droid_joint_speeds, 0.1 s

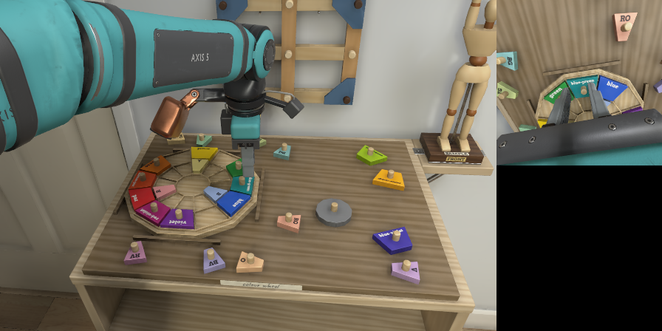R joints 13 5 104 0 70 -112, 681 -137 83, 0 0 -100, -99 -16 0, 30. Camera 81 -276 541, 78 18 -60, 20 -98 -4

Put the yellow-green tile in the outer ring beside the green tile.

[0.22, 0.26, -0.33, -0.02, 0.04, -0.06, 0.73]
